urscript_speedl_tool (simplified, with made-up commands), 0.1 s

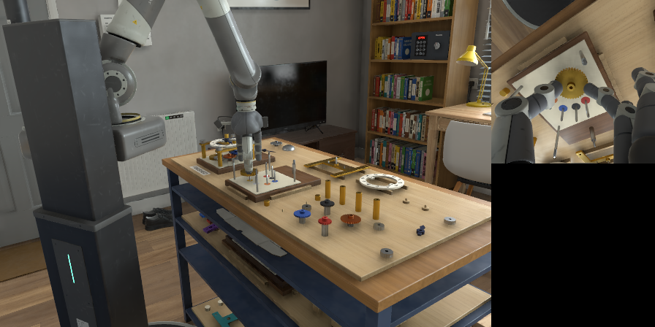R -8 371 1185, 0 100 0, 4 0 100, 32, tips 0 -29 176, 30 96 176, 0 27 178, -30 94 176. Base. Camera 461, -1 30 95, 100 5 0

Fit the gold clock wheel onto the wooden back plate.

speedl(in_tool([-0.001, 0.000, 0.014, -0.02, -0.06, 0.00]), a=5)
rq_move(225)
set_thumb([0.000, 0.000, 0.000])
set_index([0.000, 0.000, 0.000])
set_middle([0.000, 0.000, 0.000])
set_ring([0.000, 0.000, 0.000])
set_base([0.000, 0.000, 0.00])
